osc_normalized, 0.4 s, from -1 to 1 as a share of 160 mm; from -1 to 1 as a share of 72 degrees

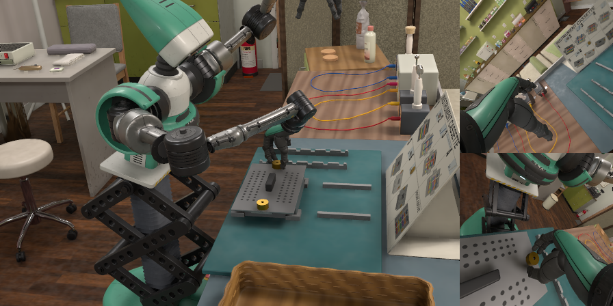R 443 -50 70, 1 1 -100, -78 62 0, 36, tips 15 21 124, 23 72 125, 6 72 125, -10 40 66, -21 39 60. L 480 280 410, 0 0 -100, -100 0 0, 96, tips 15 12 123, 21 -106 124, 4 -106 125, -13 -107 122, -28 -104 102. Base. Camera 893 -1366 765, -37 82 -43, 92 38 -8

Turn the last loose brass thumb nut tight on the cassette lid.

[-0.012, 0.000, 0.002, 0.003, 0.003, 0.539, 0.43, 0.001, 0.024, 0.000, 0.000, -0.019, 0.000, 0.001, -0.020, 0.001, 0.000, 0.000, 0.000, 0.000, 0.000, 0.000, 0.000, 0.000, 0.000, 0.000, 0.000, 0.000, -1.00, 0.000, 0.000, 0.000, 0.000, 0.000, 0.000, 0.000, 0.000, 0.000, 0.000, 0.000, 0.000, 0.000, 0.000, 0.000, 0.000, 0.000, 0.000]
